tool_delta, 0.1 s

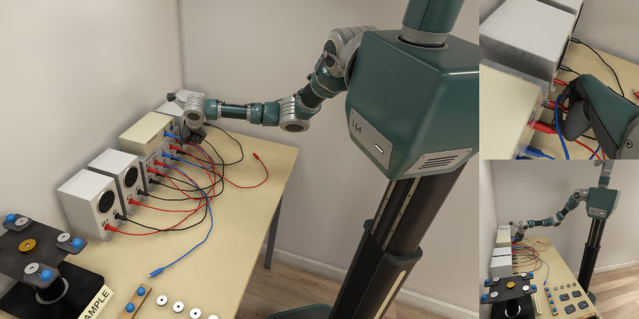R -181 700 1009, -44 89 -13, 36 30 88, 1, tips 17 35 106, 18 57 108, 6 45 64, -10 43 57, -21 41 52. Base. Camera 776, 3 60 80, 100 -4 0

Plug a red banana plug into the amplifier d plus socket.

R508497502500500500499t503519489i504482488m500500499r500500499l500500500 B500500500
